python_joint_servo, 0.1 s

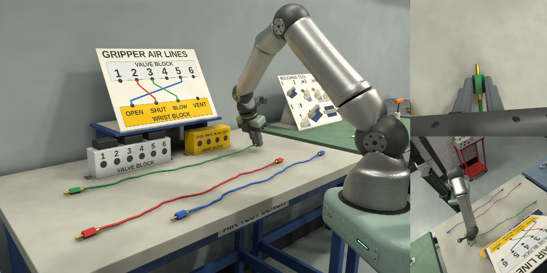R joints 50 37 -23 100 -17 41 93, 166 -539 916, -36 -23 -90, -52 85 0, 17. Torso joints 510. Base. Camera 594 714 1262, -17 -96 -24, -99 17 0
arm.servo_j([0.868, 0.654, -0.408, 1.747, -0.289, 0.723, 1.615])
arm.gripper.move(0.017)
torso.move(0.510)
base.move(0.000, 0.000, 0.000)

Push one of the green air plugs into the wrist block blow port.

arm.servo_j([0.919, 0.577, -0.393, 1.828, -0.336, 0.641, 1.469])
arm.gripper.move(0.000)
